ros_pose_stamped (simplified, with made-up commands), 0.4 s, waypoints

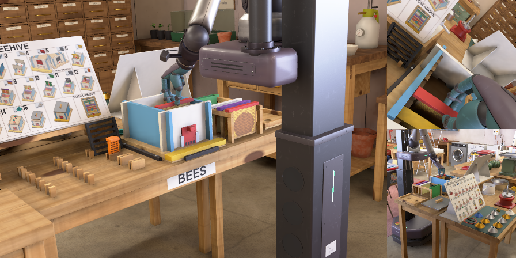R 422 37 157, 2 -4 -100, 100 -1 2, 13, tips 14 32 124, 24 60 125, 6 60 124, -10 42 56, -22 42 51. Base. Camera -789 969 501, 74 -62 -28, -65 -76 -5
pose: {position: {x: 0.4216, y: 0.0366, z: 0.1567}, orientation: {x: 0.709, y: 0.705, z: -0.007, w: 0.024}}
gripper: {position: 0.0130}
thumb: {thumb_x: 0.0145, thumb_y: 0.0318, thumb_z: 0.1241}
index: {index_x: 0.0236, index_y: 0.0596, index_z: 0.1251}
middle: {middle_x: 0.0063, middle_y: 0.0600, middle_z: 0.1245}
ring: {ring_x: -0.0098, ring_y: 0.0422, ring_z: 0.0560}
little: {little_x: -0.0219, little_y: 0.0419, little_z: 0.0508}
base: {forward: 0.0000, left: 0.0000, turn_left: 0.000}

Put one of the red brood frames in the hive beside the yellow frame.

pose: {position: {x: 0.4201, y: 0.0368, z: 0.1396}, orientation: {x: 0.709, y: 0.705, z: -0.007, w: 0.025}}
gripper: {position: 0.0003}
thumb: {thumb_x: 0.0165, thumb_y: 0.0478, thumb_z: 0.1191}
index: {index_x: 0.0220, index_y: 0.0520, index_z: 0.1226}
middle: {middle_x: 0.0053, middle_y: 0.0520, middle_z: 0.1205}
ring: {ring_x: -0.0098, ring_y: 0.0432, ring_z: 0.0560}
little: {little_x: -0.0212, little_y: 0.0410, little_z: 0.0514}
base: {forward: 0.0000, left: 0.0001, turn_left: 0.000}
